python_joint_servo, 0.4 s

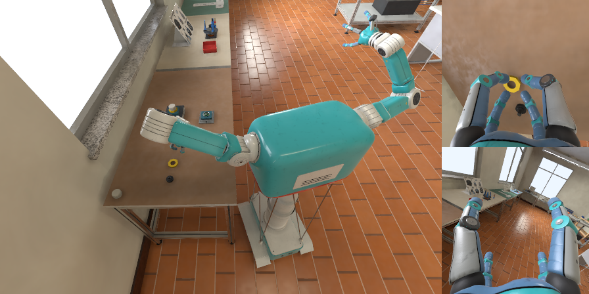R joints 25 76 34 129 -121 75 -31, 439 -442 499, 100 0 -7, -3 -92 -39, 126, tips 0 -73 123, 72 0 123, 0 72 123, -72 0 123. L joints 2 131 -32 131 -97 37 -39, 303 522 105, 23 19 -95, 19 -97 -15, 30, tips 0 22 123, 22 0 123, 0 -22 123, -22 0 124. Torso joints 424. Base. Camera -437 425 957, 62 -11 -78, -25 -97 -6
right.servo_j([0.445, 1.326, 0.588, 2.245, -2.119, 1.313, -0.546])
right.gripper.move(0.126)
right.move_thumb(0.000, -0.073, 0.123)
right.move_index(0.072, 0.000, 0.123)
right.move_middle(0.000, 0.072, 0.123)
right.move_ring(-0.072, 0.000, 0.123)
left.servo_j([0.038, 2.284, -0.563, 2.294, -1.685, 0.649, -0.679])
left.gripper.move(0.030)
left.move_thumb(0.000, 0.022, 0.123)
left.move_index(0.022, 0.000, 0.123)
left.move_middle(0.000, -0.022, 0.123)
left.move_ring(-0.022, 0.000, 0.124)
torso.move(0.424)
base.move(0.000, 0.000, 0.000)

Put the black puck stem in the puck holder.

right.servo_j([0.444, 1.325, 0.589, 2.244, -2.118, 1.313, -0.547])
left.servo_j([0.086, 2.440, -0.992, 2.337, -1.862, 0.382, -0.584])
base.move(0.000, 0.000, -0.001)
